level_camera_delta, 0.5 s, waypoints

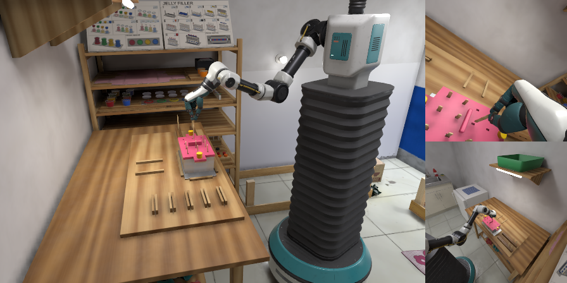R -91 405 1213, -6 100 -4, -99 -6 -8, 0, tips 15 38 124, 17 50 125, 6 45 62, -10 43 56, -22 42 51. Base. Camera 630, -1 39 92, 100 2 0

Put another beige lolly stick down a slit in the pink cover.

R499537499501500496501t502510497i500496497m500500500r500500499l501500500 B500500500
